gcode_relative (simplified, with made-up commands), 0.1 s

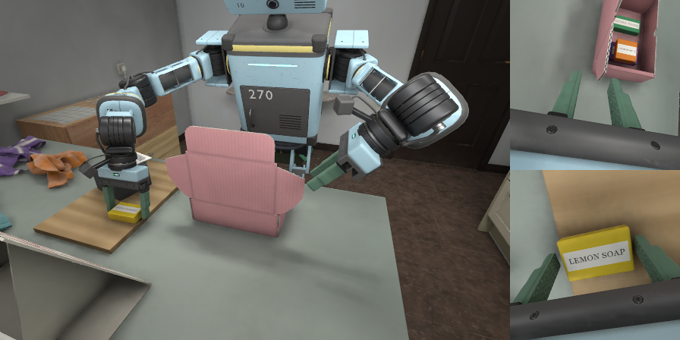R 650 -262 882, 20 1 -98, 4 -100 0, 93. L 620 202 1041, -3 -67 -74, -100 4 1, 34. Base. Camera 1070 211 1305, -83 -25 -49, -28 96 -1

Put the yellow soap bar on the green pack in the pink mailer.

T1 G91 G1 X0.0 Y0.0 Z0.0 A0.0 B0.0 C0.0 S89.6
